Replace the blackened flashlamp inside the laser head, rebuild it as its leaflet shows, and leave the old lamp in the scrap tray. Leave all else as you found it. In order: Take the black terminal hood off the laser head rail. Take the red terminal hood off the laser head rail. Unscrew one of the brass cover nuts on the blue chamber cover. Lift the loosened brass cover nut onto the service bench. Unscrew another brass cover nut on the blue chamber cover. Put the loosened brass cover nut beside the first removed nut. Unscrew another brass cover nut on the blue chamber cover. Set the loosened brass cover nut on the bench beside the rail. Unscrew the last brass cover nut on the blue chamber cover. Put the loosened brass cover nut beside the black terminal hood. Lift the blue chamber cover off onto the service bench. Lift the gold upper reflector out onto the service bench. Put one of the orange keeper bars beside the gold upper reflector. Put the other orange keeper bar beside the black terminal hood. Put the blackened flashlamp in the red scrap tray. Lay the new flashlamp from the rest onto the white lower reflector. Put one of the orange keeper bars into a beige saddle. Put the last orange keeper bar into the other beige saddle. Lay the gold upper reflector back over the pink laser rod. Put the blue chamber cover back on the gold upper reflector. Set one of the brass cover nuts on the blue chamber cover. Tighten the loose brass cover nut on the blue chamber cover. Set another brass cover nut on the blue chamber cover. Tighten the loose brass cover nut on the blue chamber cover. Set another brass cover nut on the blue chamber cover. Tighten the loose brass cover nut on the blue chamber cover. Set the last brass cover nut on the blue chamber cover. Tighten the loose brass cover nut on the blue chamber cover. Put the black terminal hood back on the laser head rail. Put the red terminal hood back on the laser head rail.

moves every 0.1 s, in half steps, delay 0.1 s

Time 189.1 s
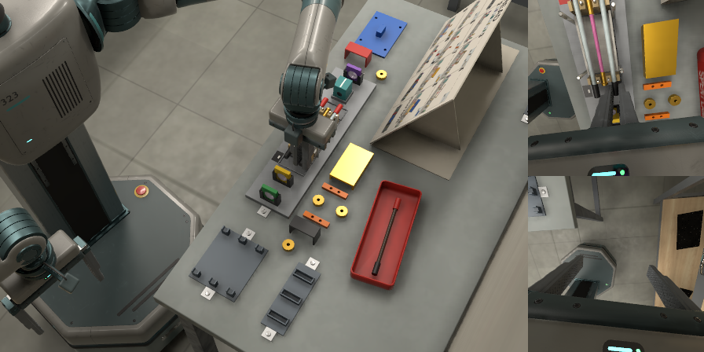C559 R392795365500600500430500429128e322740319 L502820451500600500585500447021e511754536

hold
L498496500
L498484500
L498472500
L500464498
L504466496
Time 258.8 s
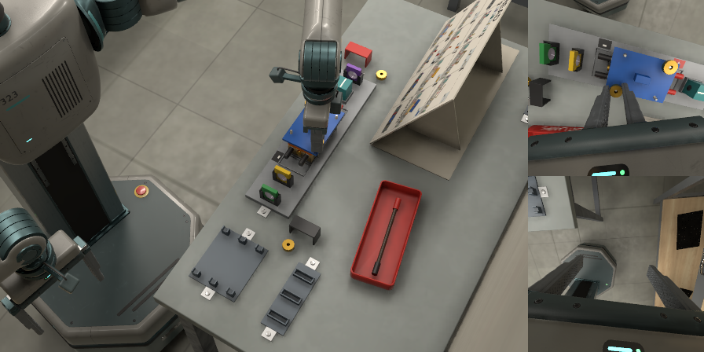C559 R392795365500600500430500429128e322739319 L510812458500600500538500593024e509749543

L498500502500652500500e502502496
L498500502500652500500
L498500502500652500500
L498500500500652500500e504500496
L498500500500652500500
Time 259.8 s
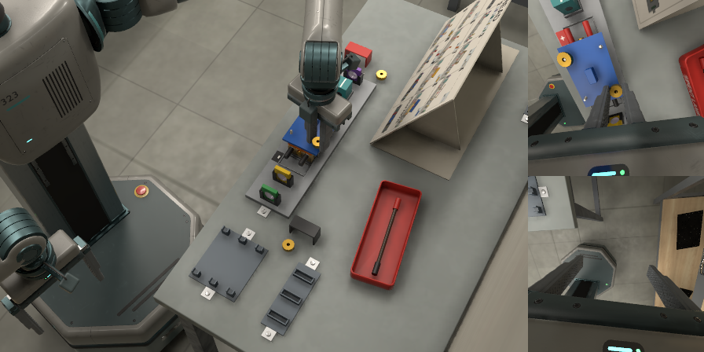C559 R392795365500600500430500429128e322740319 L510812458500600500558501419024e510750543

L496500502500652500500
L496500502500652500500e502502498
L496500502500652500500
L498500500500652500500
L498500500500646500500e502500500
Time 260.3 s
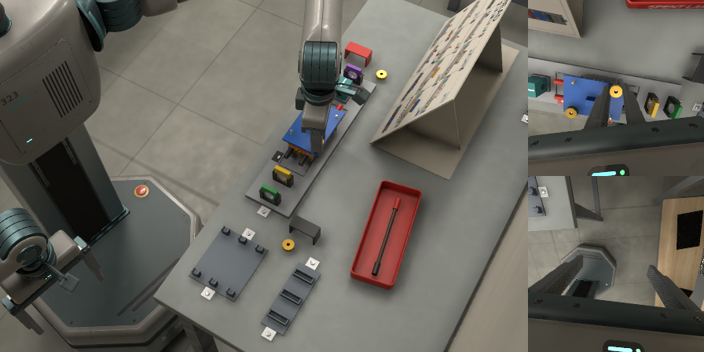C559 R392795365500600500430500429128e322740319 L510812458500600500457500410024e510750543

L498500502500576500500
L498500502500482500510
L498500502500402500500
L498500502500362500500e502500498
L498498500500352500500
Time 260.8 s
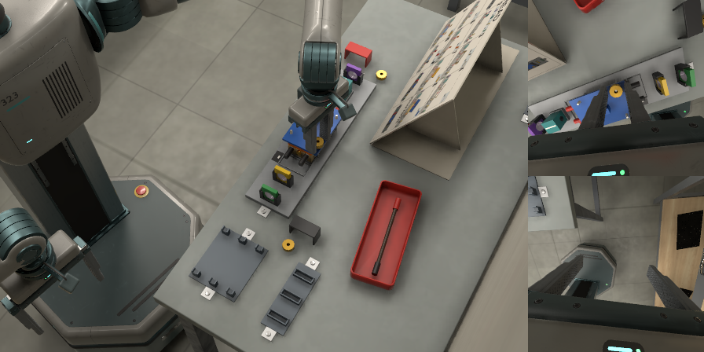C559 R392795365500600500430500429128e322740319 L510812458500600501444500417034e510750543

L496498500500348500500
L496498500500348500500
L498498500500348498500e502498498
L498498500500348498500
L498498500500348500500
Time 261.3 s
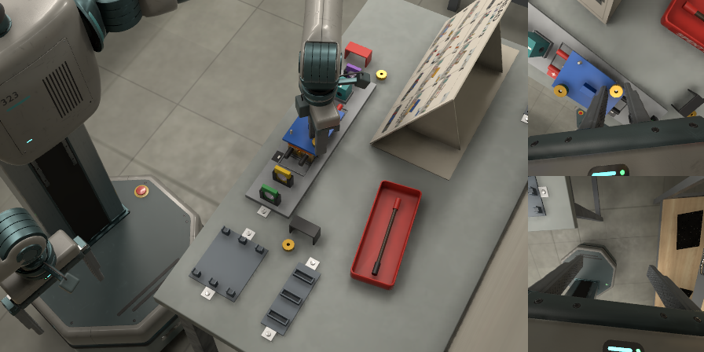C559 R392795365500600500430500429128e322740319 L510812458500600500545500411034e509750543

L498498500500348500500e502498498
L498498500500348500500
L498498500500348500500
L498498500500348500500
L498498502500348500500e502498500
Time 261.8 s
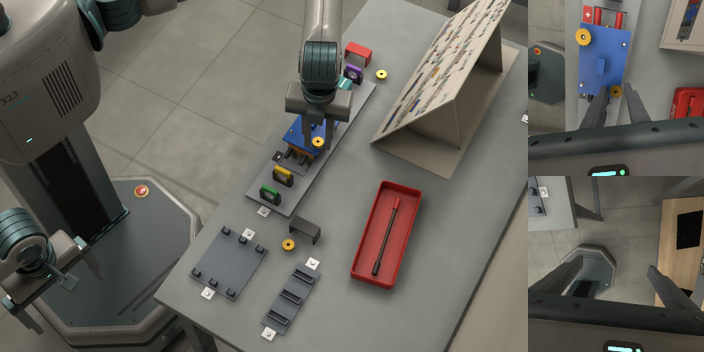C559 R392795365500600500430500429128e322740319 L510812458500600500600500496034e509750543

L498498502500348500500
L498498500500348500500
L496498500500348500500
L498498500500348500500e502498498
L498498500500348500500
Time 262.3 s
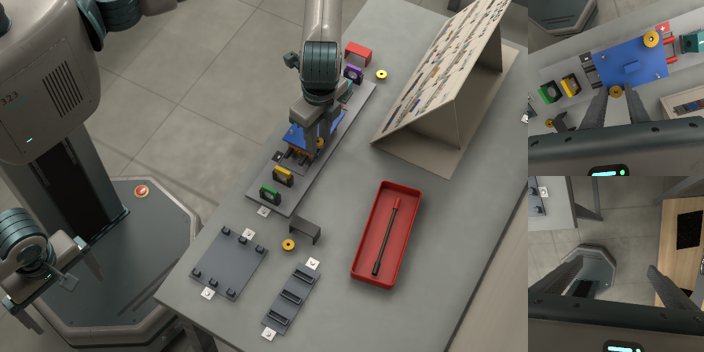C559 R392795365500600500430500429128e322740319 L510812458500600500551500586034e509750543

L498498500498348500500
L498498500498348500500e502498500
L498498502500348500500
L498498502500350500500
L498496500500350500500
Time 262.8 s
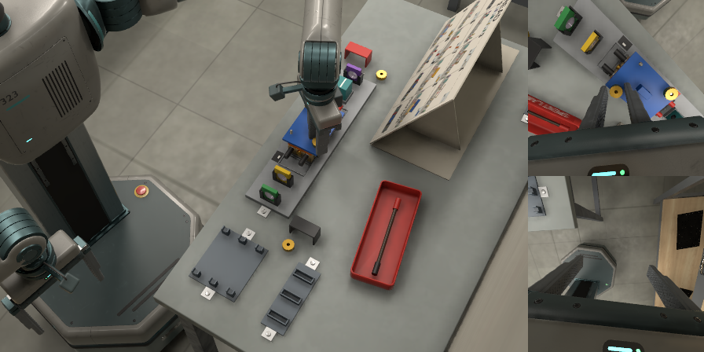C559 R392795365500600500430500429128e322740319 L510812458500600500449500586034e509749543

L498498500500408500500
Re502504500 L498498500500498500500e502496498
L498498500500584500479e500492500
L498498500500632500500
L498496500500648500500
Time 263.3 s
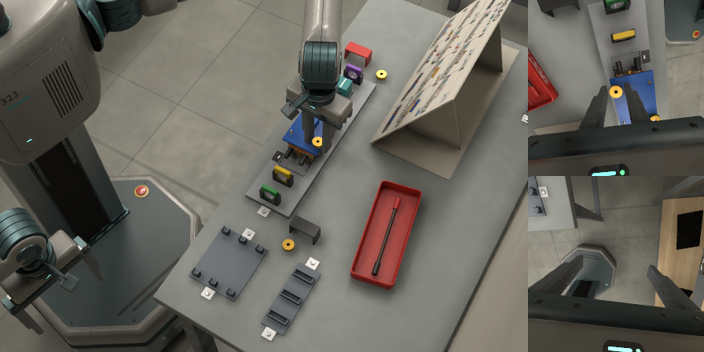C559 R392795365500600500430500429128e322740319 L510813458500600500431500572024e509749543

L498498500500652500500
L498498500500652500500
L498498500500652500500e502502498
L498498502500652500500
L496498502500652500500
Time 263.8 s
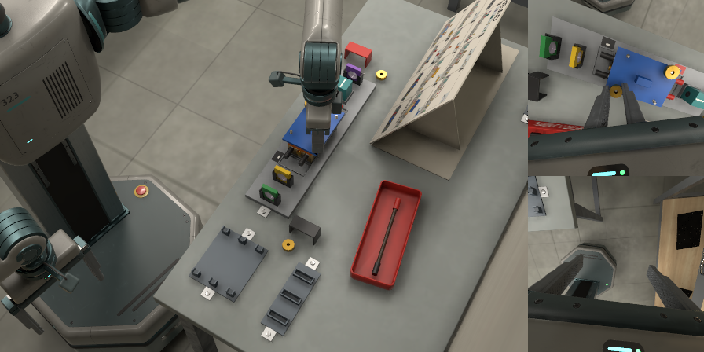C559 R392795365500600500430500429128e322740319 L510813458500600500529500596024e509750543

L496498502500652500500
L496498500500652500500e502500498
L496498500500652500500
L498498500500652500500
L498498500500652500500
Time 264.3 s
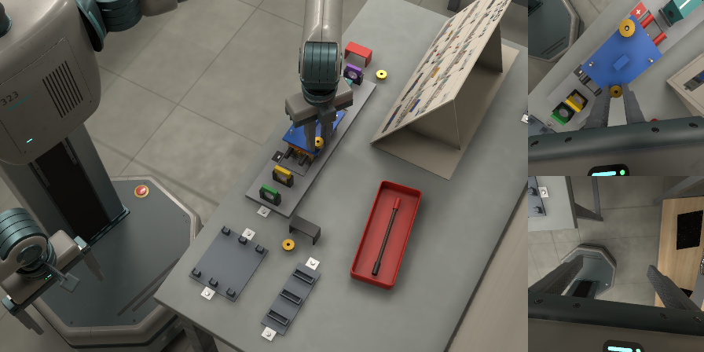C559 R392795365500600500430500429128e322740319 L510813458500600500598500520024e510750543

L498498502500652500500e502500498
L498498502500652500500
L498498502500652500500
L498498502500652500500
L498498502500652500500e502500496
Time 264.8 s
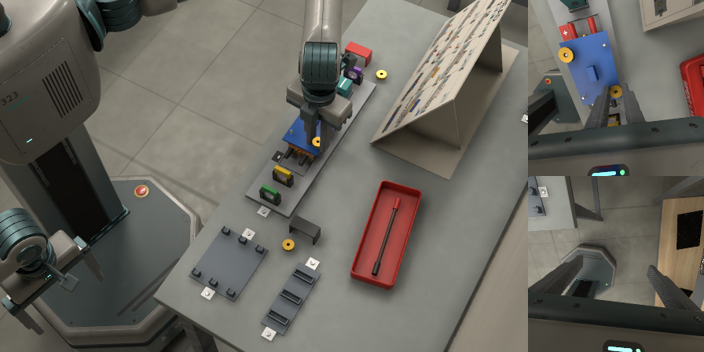C559 R392795365500600500430500429128e322740319 L510813458500600500565500424024e509750543

L498498502500652500500
L498498500500652500500
L498498500500652500500
L498498500500652500500e502498498
L498498500500652500500
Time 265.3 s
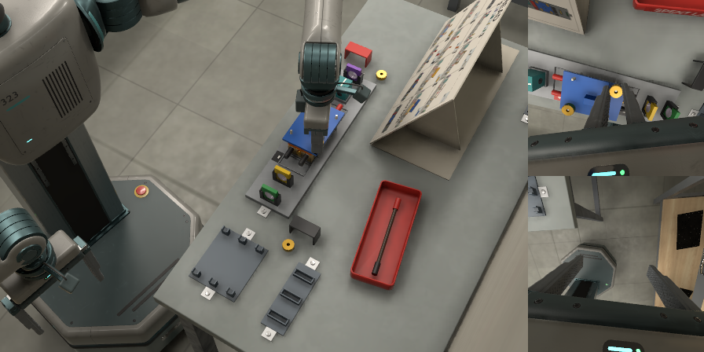C559 R392795365500600500430500429128e322740319 L510813458500600500465500406024e510751543

L498498502500630500500
L498498502500586500500
hold
L498498502500514500500
hold
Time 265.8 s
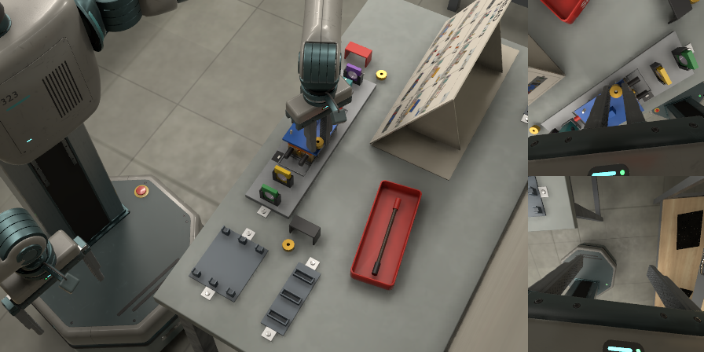C559 R392795365500600500430500429128e322740319 L510813458500600500413500450024e509750543

hold
L498498500500452500510
L498496500500406500500
Re502504500 L498496500500366500500e502496494
L498496500500352500500
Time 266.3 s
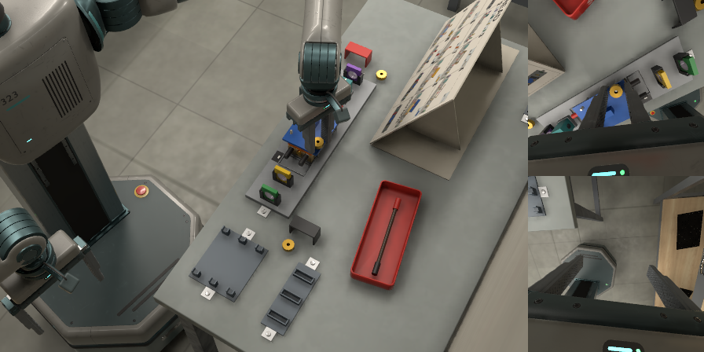C559 R392795365500600500430500429128e322740319 L510813458500600500431500428034e509750543

L498498500500348500500
L496498502500348500500
L496498502500348500500e502498496
L498498502500348500500
L498498500500348500500
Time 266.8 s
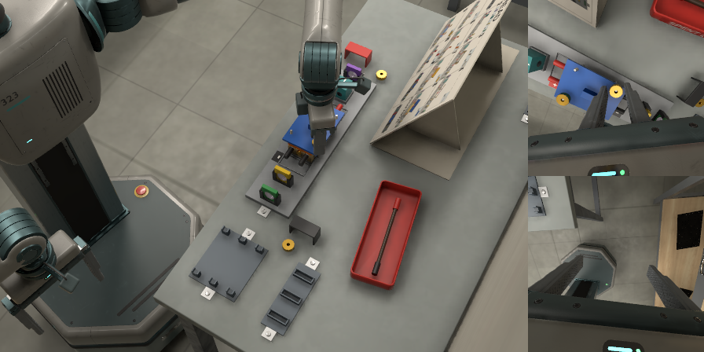C559 R392795365500600500430500429128e322740319 L510813458500600500529500404034e509750543

L498498500500348500500
L498498500500348500500e504498496
L498496500500348500500
L498496500500348500500
L496496500500348500500
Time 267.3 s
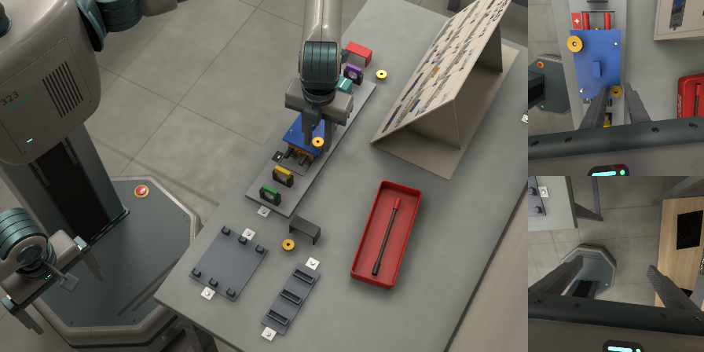C559 R392795365500600500430500429128e322740319 L510812458500600500598500479034e509750543

Re502502500 L498498500500348500500e502496496
L498498500500350500500
L498498500500348502500
L498496500500348500500
L498496502500348500500e502500498
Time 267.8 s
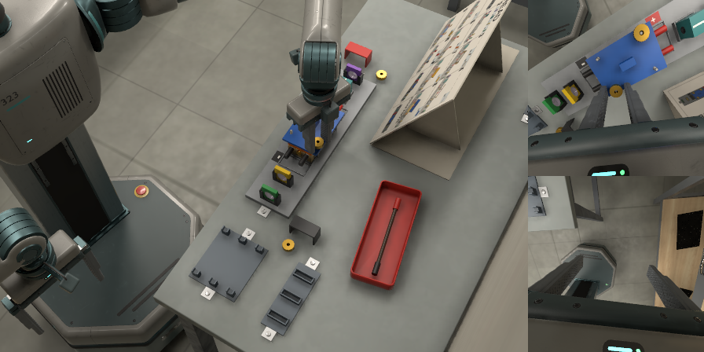C559 R392795365500600500430500429128e322740319 L510812458500600500565500576034e509750543

L498496502500348500500
L498498502498348500500
L498498500498348500500e502498500
L498498500500348500500
L498498500500348500500
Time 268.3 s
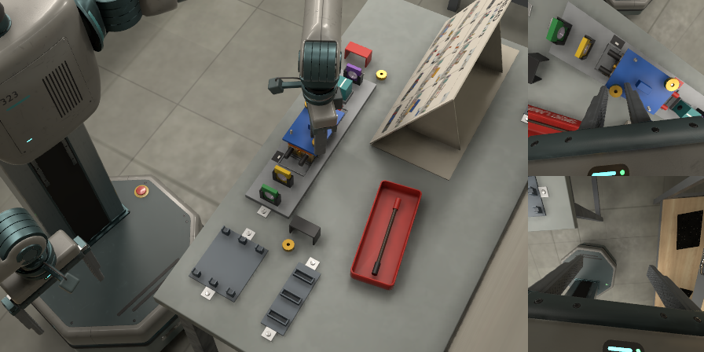C559 R392795365500600500430500429128e322740319 L510812458500600500475500597034e509750544

L498498500500354500500
Re502504500 L498498500500426500500e500496498
L496498500500518500479
L496498500500598500500
L498496502500636500500
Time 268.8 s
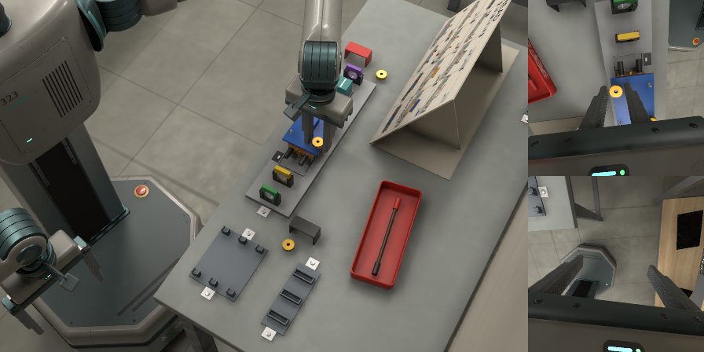C559 R392795365500600500430500429128e322740319 L510812458500600500421500561024e509749543

L498496502500650500500
L498496502500652500500e502500498
L498496500500652500500
L498498500500652500500
L498498500500652500500
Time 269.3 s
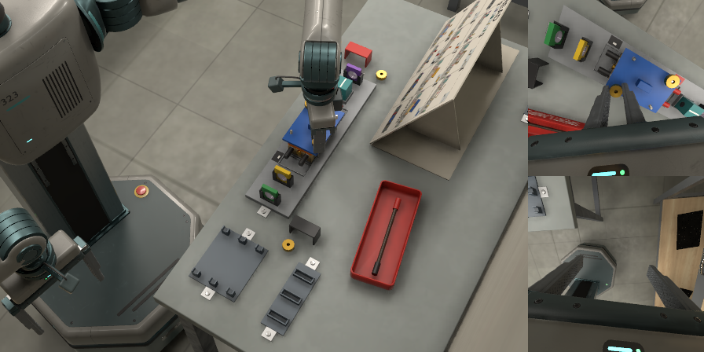C559 R392795365500600500430500429128e322740319 L510812458500600500513500599024e509749543

Re500502500 L498498500500652500500e502498496
L498498500500652500500
L498498500500652500500
L498498502500652500500
L498498502500652500500
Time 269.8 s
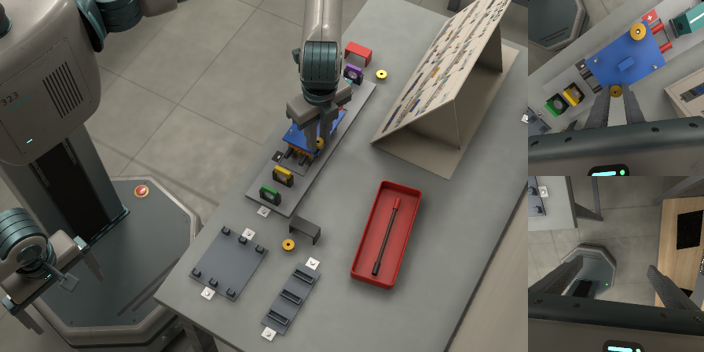C559 R392795365500600500430500429128e322740319 L510812458500600500593500537024e509750543

L498498502500652500500e504500496
L498498500500652500500
L498498500500652500500
L498498500500652500500
L498498500500652500500e502498496
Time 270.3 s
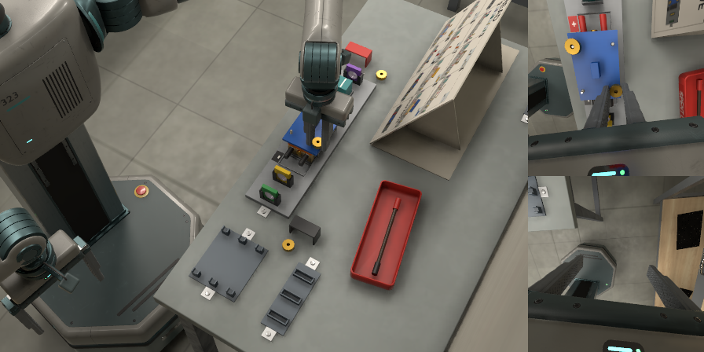C559 R392795365500600500430500429128e322740319 L510812458500600500577500436024e510750543

L498498502500652500500
L498498502500652500500
L498498502500652500500
L498498502500652500500
L498498500500652500500e502500498
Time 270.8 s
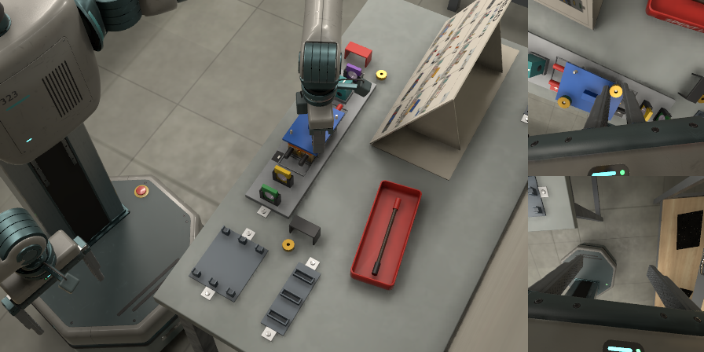C559 R392795365500600500430500429128e322740319 L510812458500600500481500402024e509750543

L498498500500652500500
L498498500500652500500
L498498500500652500500
L498498502500602500500
L498498502500510500500e502496498
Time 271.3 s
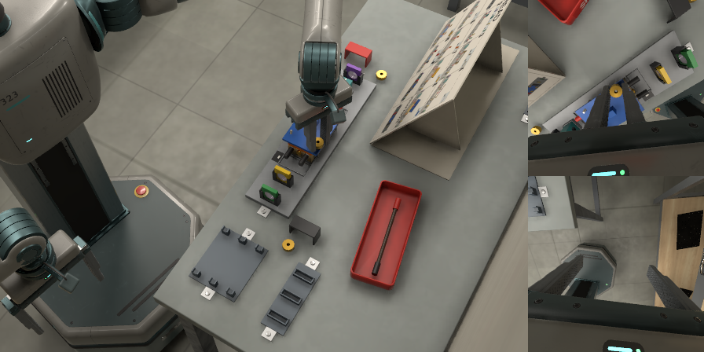C559 R392795365500600500430500429128e322740319 L510812458500600500405500469024e509751543

L498498502500424500510e502494498
L498498502500372500509
L498498500500354500500
L498498500500348500500
L496498500500348500500e504498494
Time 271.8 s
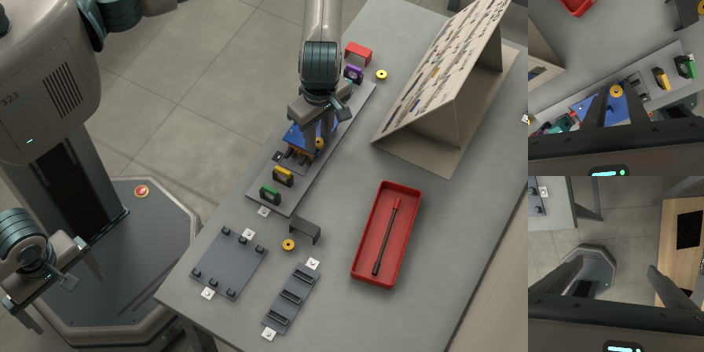C559 R392795365500600500430500429128e322740319 L510812458500600500436500423033e509750543

L496498500500348500500
L496498500500348500500
L498498500500348500500
L498498502500348500500e504498496
L498498502500348500500
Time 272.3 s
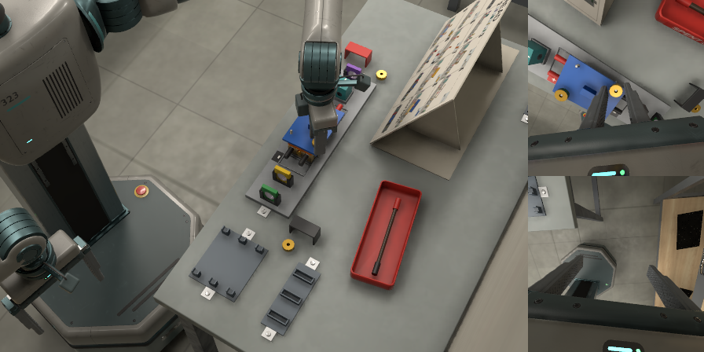C559 R392795365500600500430500429128e322740319 L510812458500600500537500407033e509750543

L498498502500348500500
L498498500500348500500
L498498500500348500500e504498494
L498498500500348500500
L498498500500348500500
